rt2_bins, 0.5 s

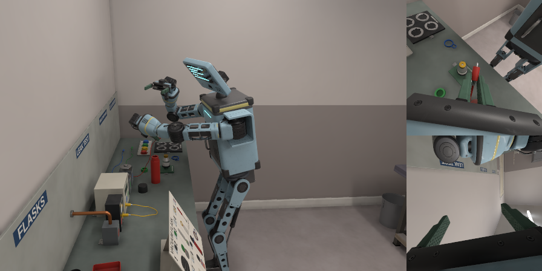R 423 -146 1396, 58 81 -7, -81 57 -11, 110. L 417 -149 1074, -62 -32 -72, -47 88 0, 13. Base. Camera 596 1825 1776, -23 -92 -32, -97 23 2

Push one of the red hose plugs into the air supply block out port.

0 128 128 128 128 128 128 0 141 124 137 125 134 143 255 128 128 128
